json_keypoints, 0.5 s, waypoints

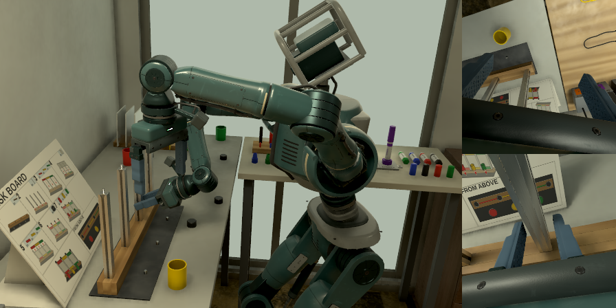R 538 -47 98, 87 -24 -42, -27 -96 0, 36. L 496 355 360, 0 0 -100, 70 71 0, 110. Base. Camera 538 1233 763, -19 -91 -37, -98 19 3
{"right": {"points": [433.4, -17.8, 148.4, 545.8, -20.1, 98.0, 530.9, -73.7, 97.9]}, "left": {"points": [496.2, 355.0, 480.2, 542.3, 400.7, 360.2, 450.6, 308.5, 360.3]}, "base": [0.0, 0.0, 0.000]}

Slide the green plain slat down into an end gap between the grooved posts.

{"right": {"points": [406.8, -13.7, 161.9, 519.1, -16.1, 111.5, 504.2, -69.6, 111.4]}, "base": [-0.1, 0.0, 0.000]}
